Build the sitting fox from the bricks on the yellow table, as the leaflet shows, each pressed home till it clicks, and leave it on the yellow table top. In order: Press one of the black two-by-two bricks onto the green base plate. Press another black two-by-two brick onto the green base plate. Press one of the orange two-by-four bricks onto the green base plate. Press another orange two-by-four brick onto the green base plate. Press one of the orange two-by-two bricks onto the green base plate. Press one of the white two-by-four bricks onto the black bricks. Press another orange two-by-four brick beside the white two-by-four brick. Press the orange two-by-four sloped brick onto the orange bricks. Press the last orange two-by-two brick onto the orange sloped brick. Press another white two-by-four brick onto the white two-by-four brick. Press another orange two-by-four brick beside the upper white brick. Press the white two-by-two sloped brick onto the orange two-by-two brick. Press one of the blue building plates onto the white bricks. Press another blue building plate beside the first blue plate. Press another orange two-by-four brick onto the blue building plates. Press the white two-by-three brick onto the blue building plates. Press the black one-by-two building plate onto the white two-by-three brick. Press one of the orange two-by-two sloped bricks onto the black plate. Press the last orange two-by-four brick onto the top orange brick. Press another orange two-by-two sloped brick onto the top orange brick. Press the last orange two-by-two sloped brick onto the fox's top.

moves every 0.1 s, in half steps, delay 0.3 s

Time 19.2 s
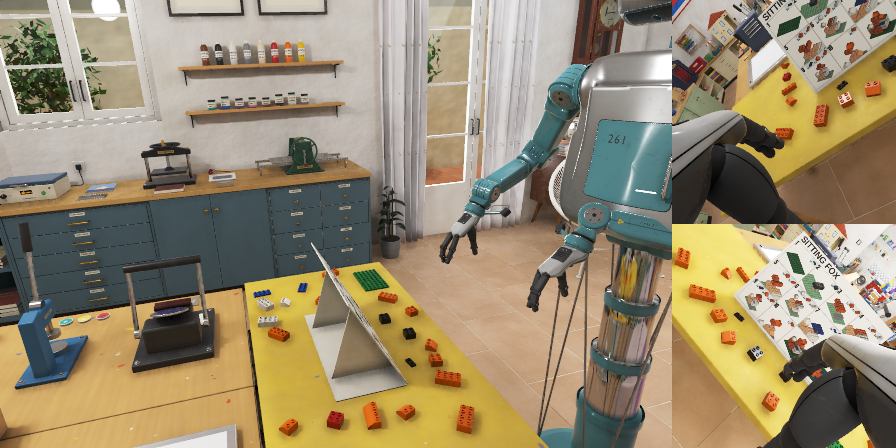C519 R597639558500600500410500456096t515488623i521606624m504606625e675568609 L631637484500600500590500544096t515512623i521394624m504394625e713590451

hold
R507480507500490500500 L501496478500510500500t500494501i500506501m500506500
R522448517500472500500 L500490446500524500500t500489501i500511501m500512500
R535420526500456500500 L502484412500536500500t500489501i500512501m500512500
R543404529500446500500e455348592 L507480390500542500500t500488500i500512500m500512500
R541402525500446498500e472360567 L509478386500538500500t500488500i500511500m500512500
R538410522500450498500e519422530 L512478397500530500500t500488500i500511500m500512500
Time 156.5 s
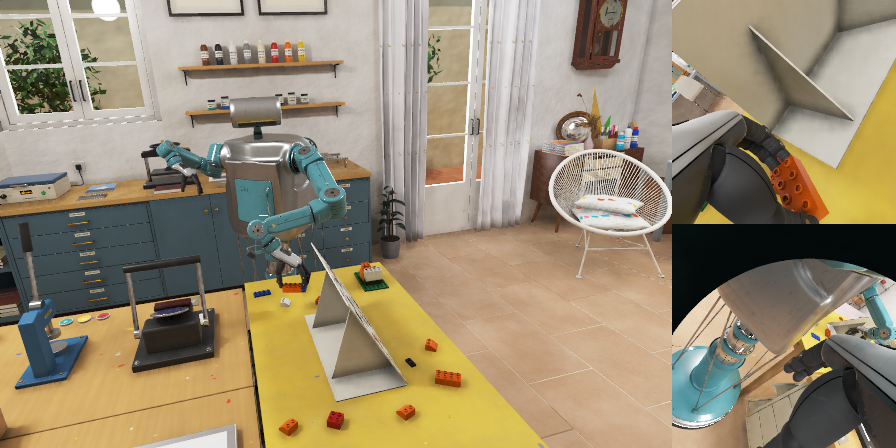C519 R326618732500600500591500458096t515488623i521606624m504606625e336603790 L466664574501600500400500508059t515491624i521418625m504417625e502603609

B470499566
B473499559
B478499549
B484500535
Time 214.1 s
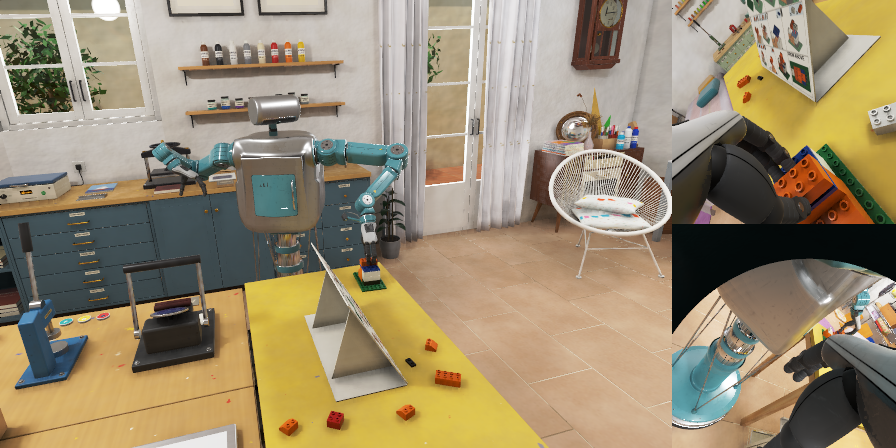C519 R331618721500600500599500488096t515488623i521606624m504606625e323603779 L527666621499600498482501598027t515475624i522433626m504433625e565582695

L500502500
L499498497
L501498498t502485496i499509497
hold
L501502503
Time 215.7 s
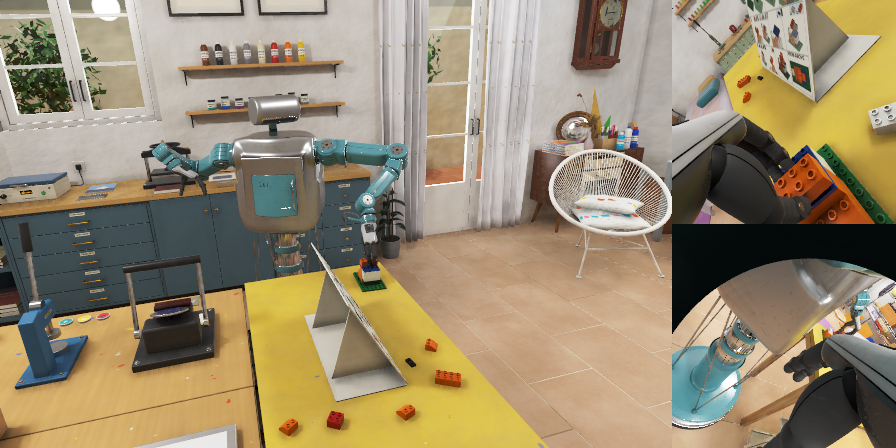C519 R331618721500600500599500488096t515488623i521606624m504606625e323603779 L527666621499600499482501598026t516475624i521433625m504433625e565583695

L502504501
L500506500
L500506500
hold
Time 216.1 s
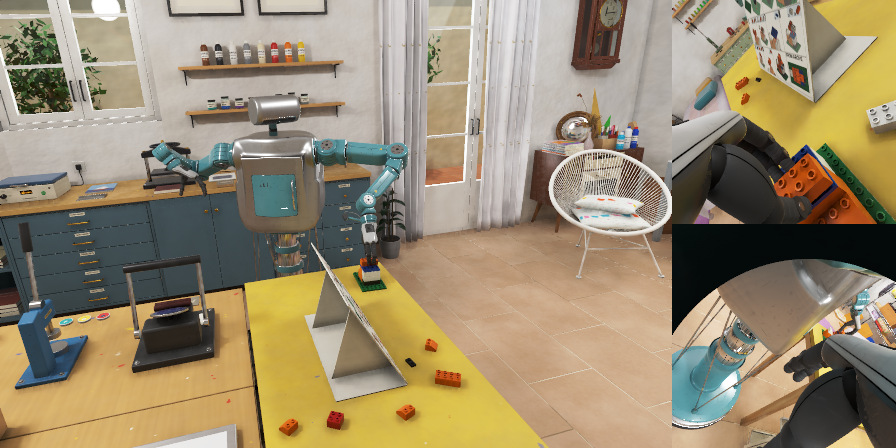C519 R331618721500600499599500488096t515488623i521606624m504606625e323603779 L528666621499600498484501599026t516475624i521433625m504433625e565582695

hold
L500508500t501478494i499514496m501506498
L500510500t502473491i499517494m501508497
L500516500
L500522500t502473491m500508498
L500528500
L502534501
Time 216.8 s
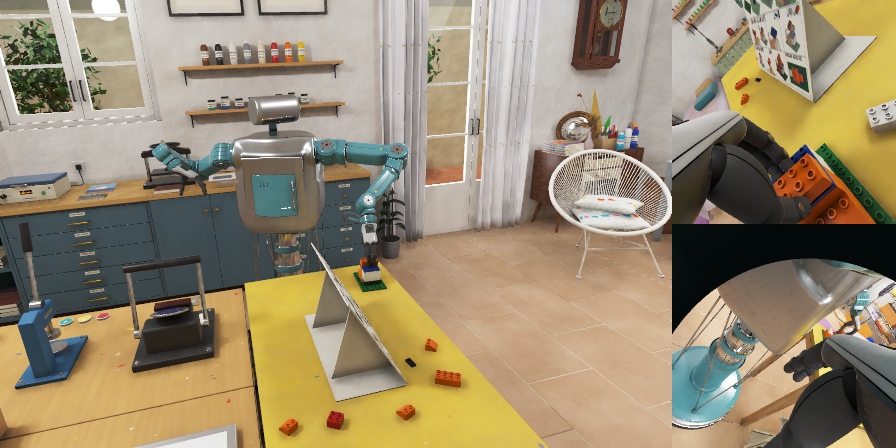C519 R331618721500600499599500488096t515488623i521606624m504606625e323603779 L527667621499600498484502599026t516474624i520434625m505434624e565583695

L502530501
hold
hold
L501514503
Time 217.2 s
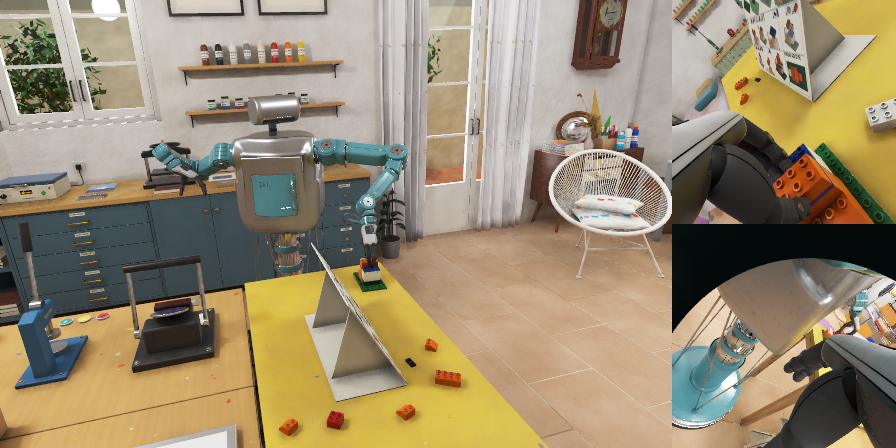C519 R331618721500600499599500488096t515488623i521606624m504606625e323603779 L527668621499600497484502599025t515475624i520435624m504435624e564583694

L501500503t502478494i501512497m500505498
L502500501t500493499i500504499m500502499
Lt500501500i499500500m500500499
Lt500502500i499499500m500499500
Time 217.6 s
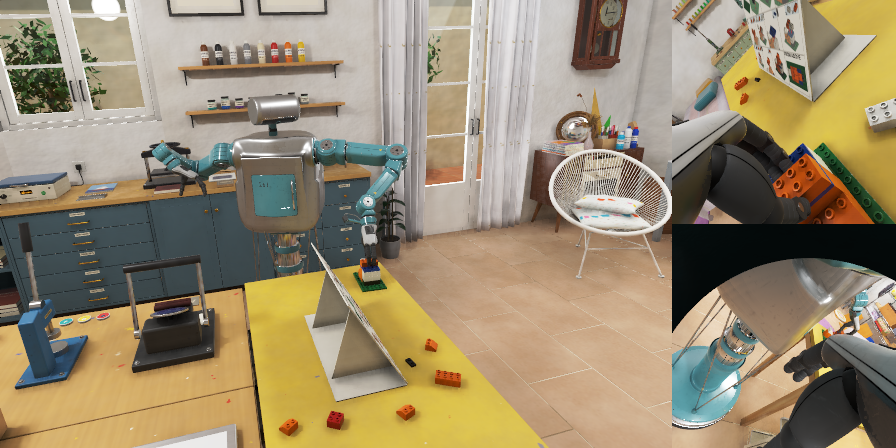C519 R331618721500600499599500488096t515488623i521606624m504606625e323603779 L527668621499600498484501599026t515475624i520434624m504434625e564583694

Lt500502500i500499500m500499500
Lt500502500i500498500m500498500
Lt500503500i500497500m500497500
hold
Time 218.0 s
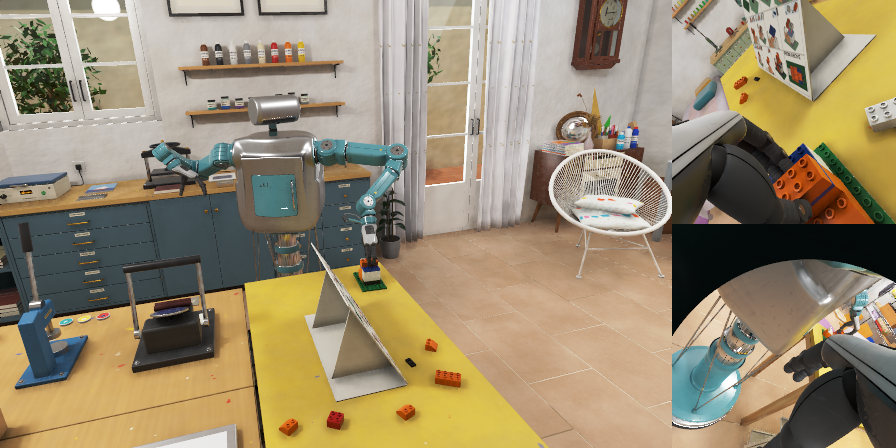C519 R331618721500600500599500488096t515488623i521606624m504606625e323603779 L527668621499600499484501599030t515478624i520432625m504433625e564583694

Lt500501500m500497500
Li501498500m500497500
L498496499t500502500i501496501m500496501
L487474494500506500500t500503500i501495501m500495501
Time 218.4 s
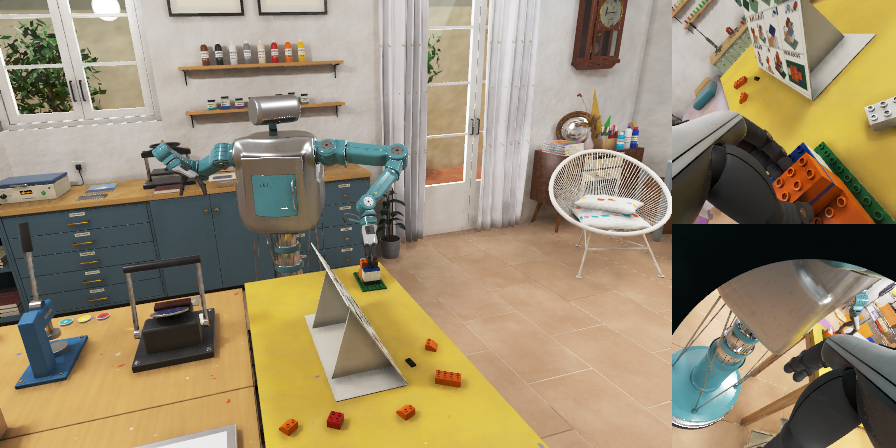C519 R331618721500600500599500488096t515488623i521606624m504606625e323603779 L528668621499600499484501599036t515480624i520430625m504429625e564583694

L469456485500514500500
L432472468501530498500m500498500
L397504453501546498500i500499500
L387544446503552499500
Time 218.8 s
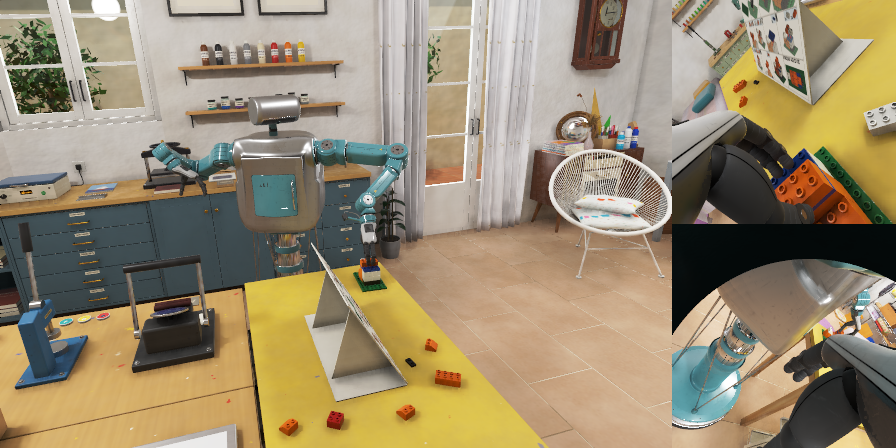C519 R331618721500600499599500488096t515488623i521606624m504606625e323603779 L525663620499600498489501599043t515482624i521425626m504424626e565582695

L396568452503548499500
L417570463500538500500e455552433
L438556474500528500500
L465530484500516500500
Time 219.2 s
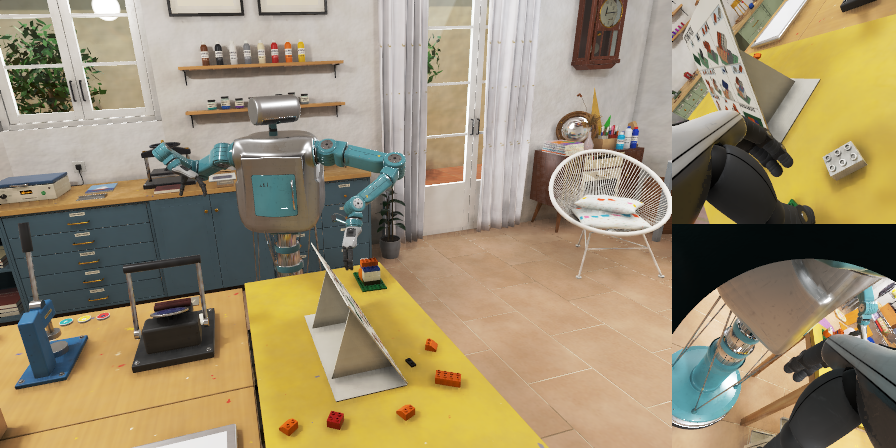C519 R331618720500600500599500488096t515488623i521606624m504606625e323603779 L503670610500600501523499597044t515483624i521424626m504424625e558594680

hold
hold
hold
hold
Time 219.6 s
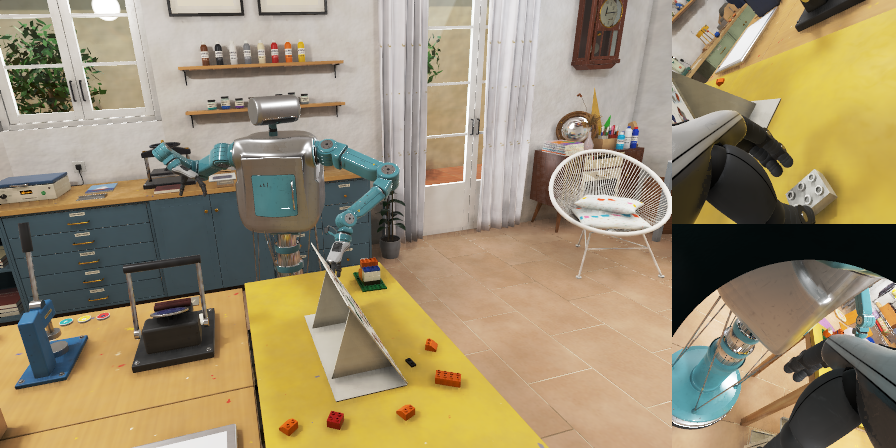C519 R331618720500600500599500488096t515488623i521606624m504606625e323603778 L495677606500600501535499593044t515483624i521424626m504424625e552599673

L503518499497500501500
L503532499
L503538499
L501530498t500497500i500503500m500503500
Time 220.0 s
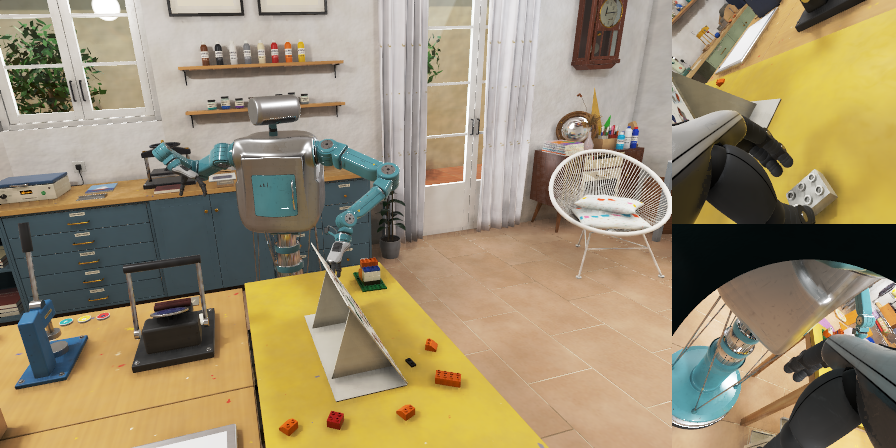C519 R331618720500600500599500488096t515488623i521606624m504606625e323603778 L495679606500600500535500594044t515483624i521424626m504424625e552599673

L500518500t500495500i500506500m500505500
Lt500495500m500505500
Lt500496500i500506500m500505500
Lt500496500i500506500m500505500
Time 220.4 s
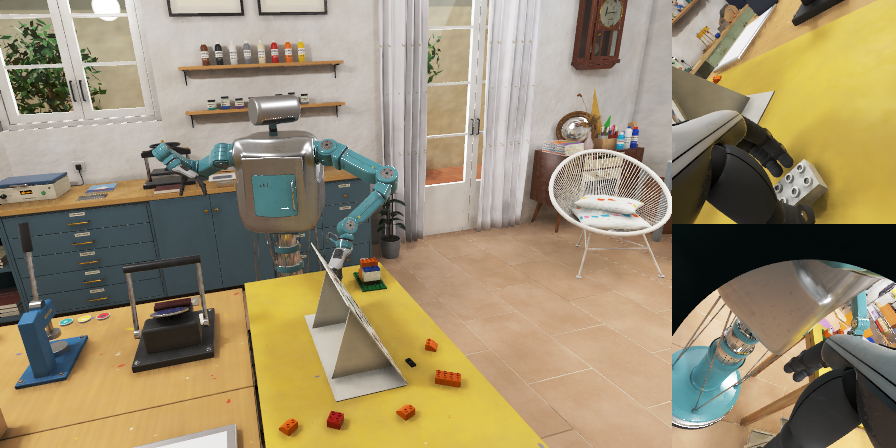C519 R331618720500600500599500488096t515488623i521606624m504606625e323603778 L495685606500600499535500594039t515481624i521427626m504426625e551602673

Lt500496500i500506500m500505500
Lt500499500i500503500m500505500
Lm500501500
Lt500493499i500505499m500501499
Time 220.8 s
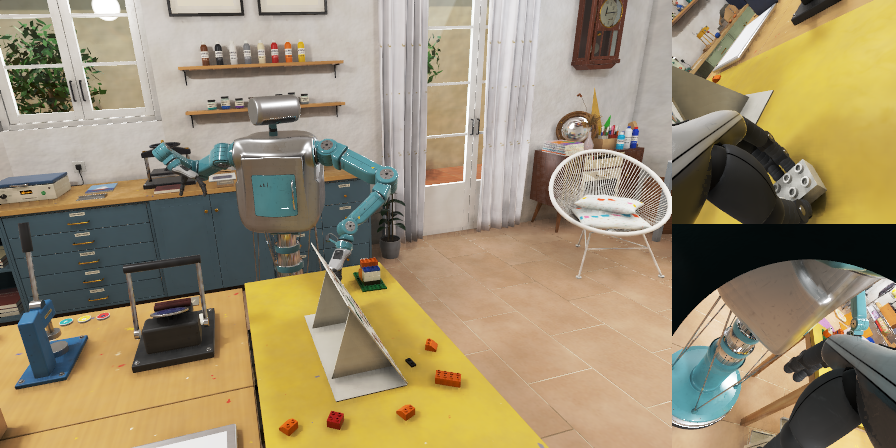C519 R331618721500600500599500488096t515488623i521606624m504606625e323603778 L495685606500600499535501594029t515477625i521434626m504433626e551602673

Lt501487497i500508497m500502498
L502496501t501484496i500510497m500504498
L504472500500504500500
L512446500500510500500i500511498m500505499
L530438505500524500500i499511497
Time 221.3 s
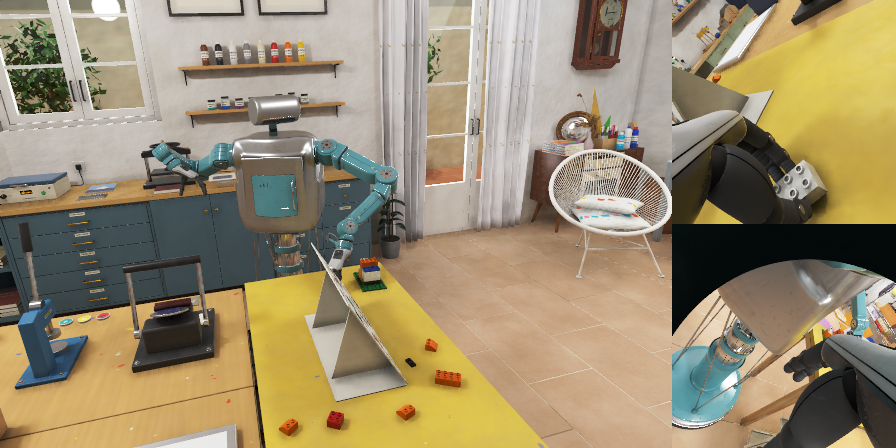C519 R331618721500600500599500488096t515488623i521606624m504606625e323603778 L495685606500600499535501594027t515476624i521434625m504433625e551602673

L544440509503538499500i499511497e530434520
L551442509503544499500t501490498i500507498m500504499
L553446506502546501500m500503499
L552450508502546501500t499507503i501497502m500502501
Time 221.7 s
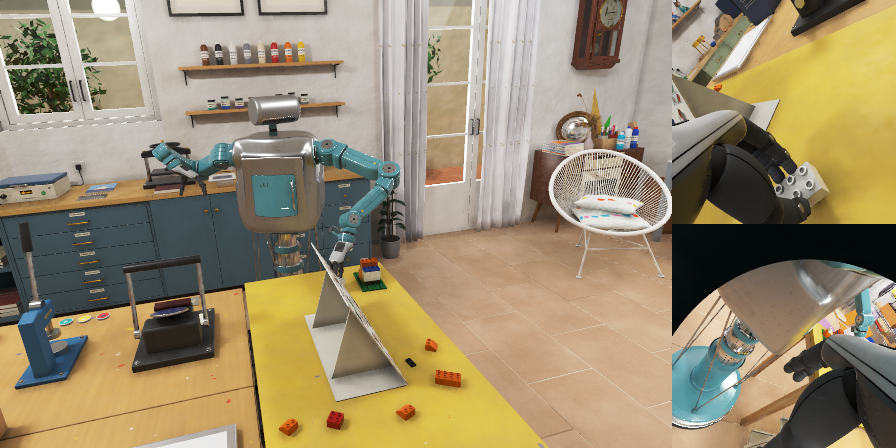C519 R331618721500600500599500488096t515488623i521606624m504606625e323603778 L499675607500600499546500589011t516466622i521443624m504437624e556592676

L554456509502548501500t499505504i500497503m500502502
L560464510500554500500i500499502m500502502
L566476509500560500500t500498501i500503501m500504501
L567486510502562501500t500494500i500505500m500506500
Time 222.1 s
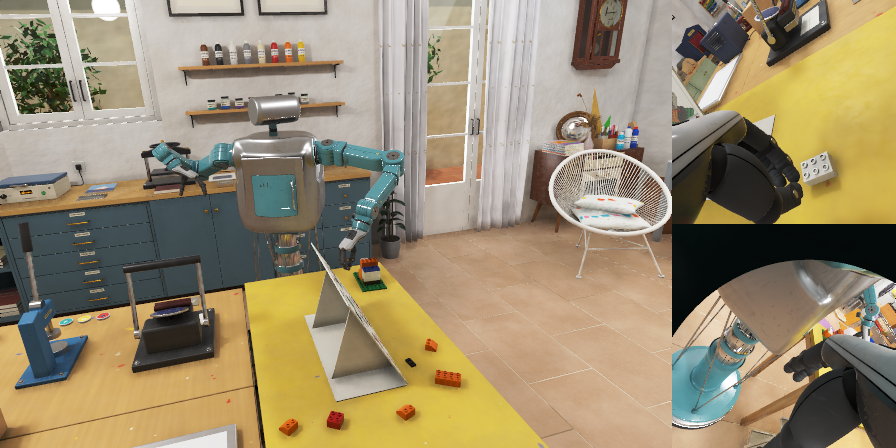C519 R331618721500600499599500488096t515488623i521606624m504606625e323603778 L510663608500600500572500569007t516464623i521444624m504440624e560585681

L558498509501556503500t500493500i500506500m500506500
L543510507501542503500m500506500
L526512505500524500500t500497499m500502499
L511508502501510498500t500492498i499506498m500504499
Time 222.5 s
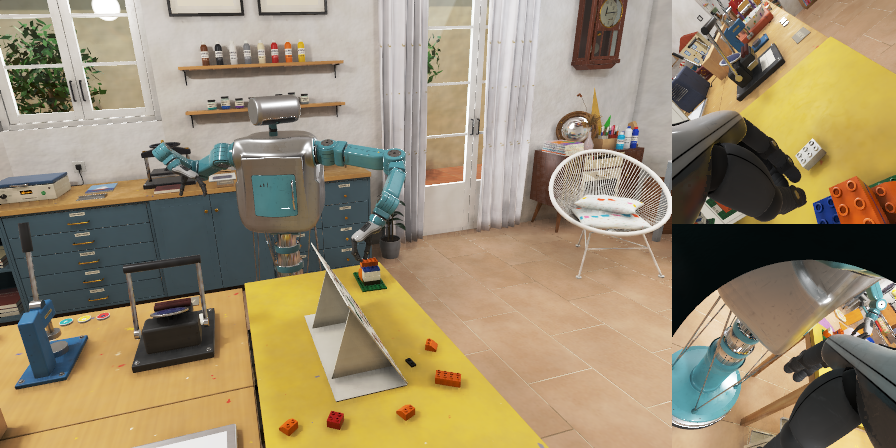C519 R331618721500600499599500488096t515488623i521606624m504606625e323603778 L524659610500600500594500534002t515463625i521446626m504445626e559586680

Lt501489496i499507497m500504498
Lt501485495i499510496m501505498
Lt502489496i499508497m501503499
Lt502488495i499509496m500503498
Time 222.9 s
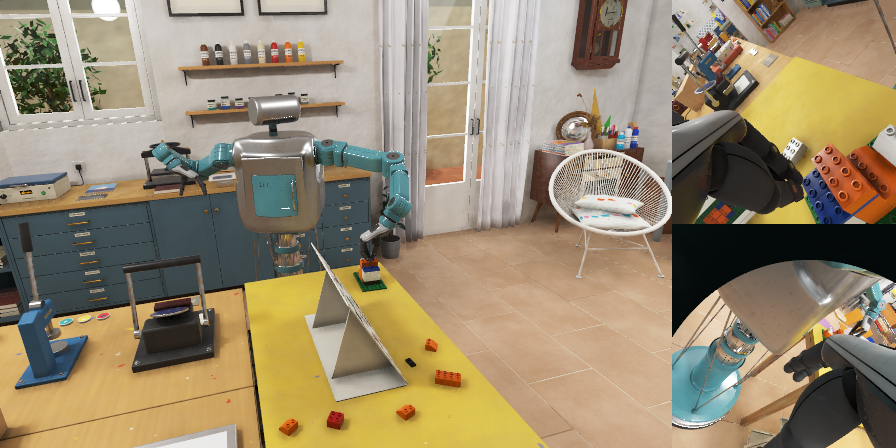C519 R331618721500600499599500488096t515488623i521606624m504606625e323603778 L529661611499600500598501519000t515459624i521449626m504450625e558588678

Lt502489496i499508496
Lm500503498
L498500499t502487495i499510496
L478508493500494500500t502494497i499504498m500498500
